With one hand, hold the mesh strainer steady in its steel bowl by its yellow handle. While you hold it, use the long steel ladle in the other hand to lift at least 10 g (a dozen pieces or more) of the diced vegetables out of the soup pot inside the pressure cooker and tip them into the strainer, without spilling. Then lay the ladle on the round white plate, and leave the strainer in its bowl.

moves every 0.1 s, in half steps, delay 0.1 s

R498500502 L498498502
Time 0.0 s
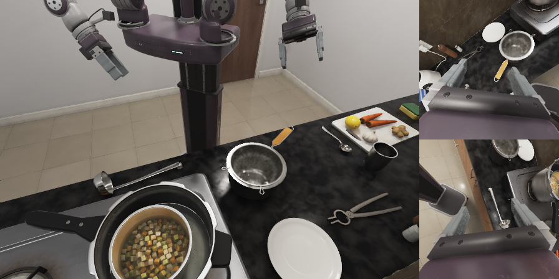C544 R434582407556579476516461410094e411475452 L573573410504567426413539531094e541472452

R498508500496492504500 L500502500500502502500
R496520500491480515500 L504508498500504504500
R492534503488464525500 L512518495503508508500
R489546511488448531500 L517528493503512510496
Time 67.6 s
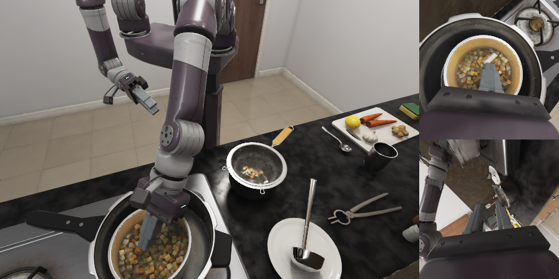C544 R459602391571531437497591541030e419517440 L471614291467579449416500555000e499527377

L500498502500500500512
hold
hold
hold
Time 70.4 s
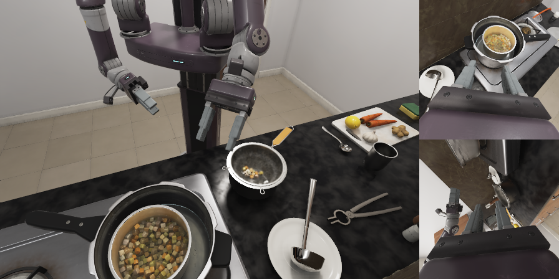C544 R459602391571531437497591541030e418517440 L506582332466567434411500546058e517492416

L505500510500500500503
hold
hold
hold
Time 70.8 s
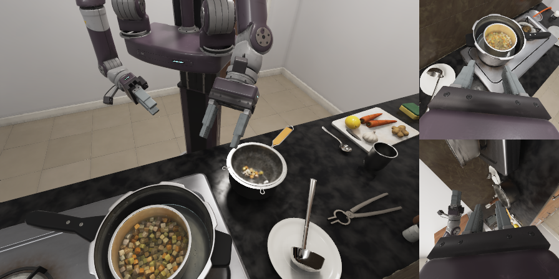C544 R459602391571531437497591541030e418517440 L507582333466567434411500546061e517492417

hold
L518502503500498500500
L540508503500498500505
L566516503502496500500
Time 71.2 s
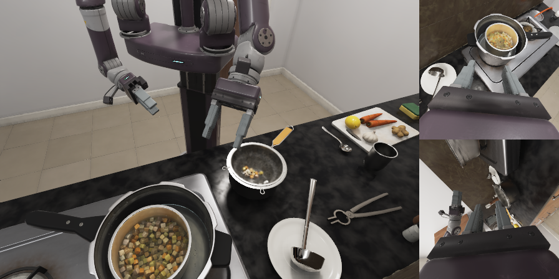C544 R459602391571531437497591541030e418517440 L510583333467567433411500545061e518492417

L587522503502494500505
L599528504500492500500
L603530506500492498505
L605534508502492498500
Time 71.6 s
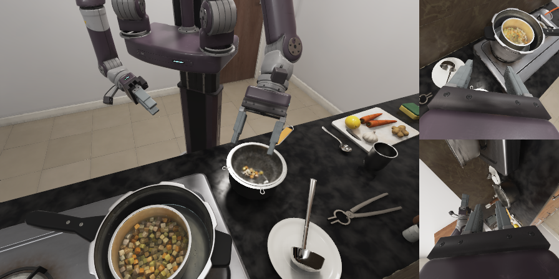C544 R459602391571531437497591541030e418517440 L526588333468567433409499542071e527495413

L607536510502492498505
L609540514500492498500
L610542516500492498503
L608544518502490498500
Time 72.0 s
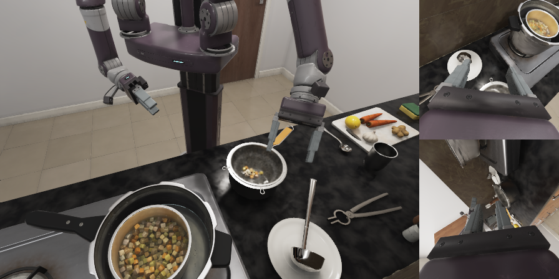C544 R459602391571531437497591541030e418517440 L552597335472568432407500537084e540502410

L604546518502490498503
L596546519502492498500
L592546519500492498503
L586544521500492498500
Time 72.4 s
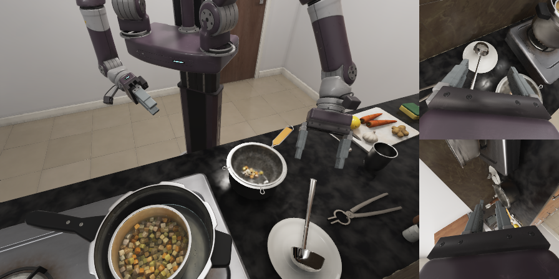C544 R459602391571531437497591541030e418517440 L573607338476569432405499532090e554513409

L580544522500494498503
L572542521502494498500
L564538519502494498500
L549530514500494498500
